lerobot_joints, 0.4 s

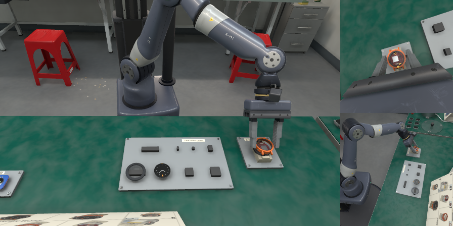R joints -44 32 75 -36 54 -111, 539 314 53, 59 -10 -80, -15 -99 1, 54. Torso joints 284. Camera 861 -35 513, -71 16 -68, 19 98 4
{"j1.pos": -43.9, "j2.pos": 32.5, "j3.pos": 74.9, "j4.pos": -35.7, "j5.pos": 54.5, "j6.pos": -111.1, "grip.pos": 49, "t1.pos": 283.8}

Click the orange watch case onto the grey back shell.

{"j1.pos": -43.9, "j2.pos": 33.0, "j3.pos": 75.6, "j4.pos": -36.3, "j5.pos": 53.4, "j6.pos": -110.2, "grip.pos": 39, "t1.pos": 283.8}
